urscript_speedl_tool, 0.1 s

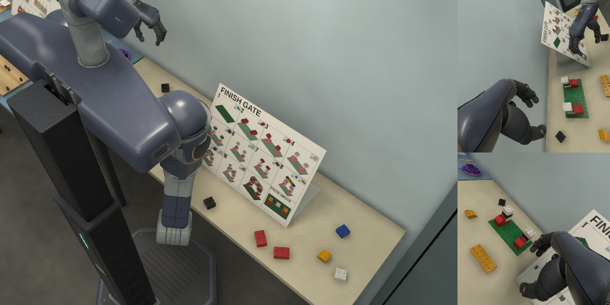R -142 1167 966, -18 98 5, 30 1 95, 59, tips 15 9 124, 24 84 125, 6 84 125, -10 41 65, -21 39 59. L -274 1016 1245, 0 100 0, -97 0 22, 42, tips 15 -18 125, 24 -75 125, 6 -75 125, -10 -41 66, -21 -39 59. Base. Camera 1328, 0 80 60, 100 1 0

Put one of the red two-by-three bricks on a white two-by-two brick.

speedl(in_tool([-0.150, -0.183, -0.011, 0.06, -0.06, -0.29]), a=5) # right
rq_move(97) # right
set_thumb([0.000, 0.000, 0.000]) # right
set_index([0.000, 0.000, 0.000]) # right
set_middle([0.000, 0.000, 0.000]) # right
set_ring([0.000, 0.000, 0.000]) # right
set_little([0.000, 0.000, 0.000]) # right
speedl(in_tool([0.000, 0.000, 0.000, 0.00, 0.00, 0.00]), a=5) # left
rq_move(143) # left
set_thumb([0.000, 0.000, 0.000]) # left
set_index([0.000, 0.000, 0.000]) # left
set_middle([0.000, 0.000, 0.000]) # left
set_ring([0.000, 0.000, 0.000]) # left
set_little([0.000, 0.000, 0.000]) # left
set_base([0.000, 0.000, 0.00])
